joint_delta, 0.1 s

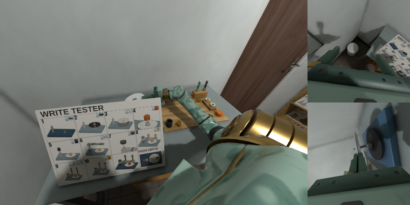R joints 9 37 14 97 -99 68 11, 525 -349 113, 71 67 -22, -16 -15 -98, 2. L joints 67 119 -17 130 -86 86 0, 320 391 409, 68 -9 -73, -8 -100 5, 110. Torso joints 358. Base. Head -43 41. Camera 121 -57 503, 56 -52 -65, -68 -73 0

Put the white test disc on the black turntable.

R539492465428520546412498 L503500496501500499500500 T501 B500500500
